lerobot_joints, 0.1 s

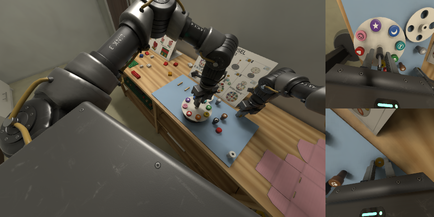R joints 92 6 -126 52 -61 23 -76, 655 -181 21, 0 0 -100, 61 -79 0, 25. L joints 107 6 -115 94 -65 15 50, 520 65 126, 0 0 -100, 79 -61 0, 32. Torso joints 674. Camera 110 38 598, 47 30 -83, 54 -84 0
{"right_j1.pos": 91.8, "right_j2.pos": 6.2, "right_j3.pos": -126.2, "right_j4.pos": 52.2, "right_j5.pos": -61.3, "right_j6.pos": 22.7, "right_j7.pos": -76.3, "right_grip.pos": 23, "left_j1.pos": 106.6, "left_j2.pos": 6.1, "left_j3.pos": -115.3, "left_j4.pos": 94.5, "left_j5.pos": -65.4, "left_j6.pos": 14.6, "left_j7.pos": 50.1, "left_grip.pos": 29, "t1.pos": 674.0}

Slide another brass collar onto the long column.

{"right_j1.pos": 92.0, "right_j2.pos": 6.3, "right_j3.pos": -125.9, "right_j4.pos": 52.8, "right_j5.pos": -61.5, "right_j6.pos": 22.4, "right_j7.pos": -75.9, "right_grip.pos": 18, "left_j1.pos": 108.8, "left_j2.pos": 6.7, "left_j3.pos": -114.4, "left_j4.pos": 94.6, "left_j5.pos": -66.6, "left_j6.pos": 16.8, "left_j7.pos": 49.1, "left_grip.pos": 29, "t1.pos": 674.1}
